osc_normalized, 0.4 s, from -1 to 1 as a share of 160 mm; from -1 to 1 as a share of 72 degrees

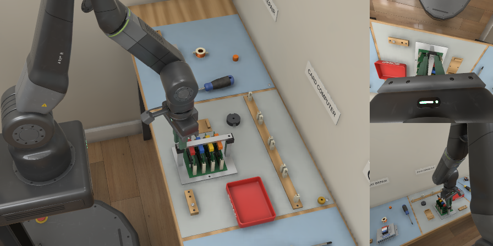R 424 -50 117, 0 0 -100, -28 96 0, 15. Base. Camera 255 -790 1121, 15 62 -77, 97 -24 0

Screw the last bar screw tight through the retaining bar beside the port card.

[-0.005, -0.134, 0.063, 0.000, 0.001, 0.299, 0.63, 0.000, 0.000, 0.000]
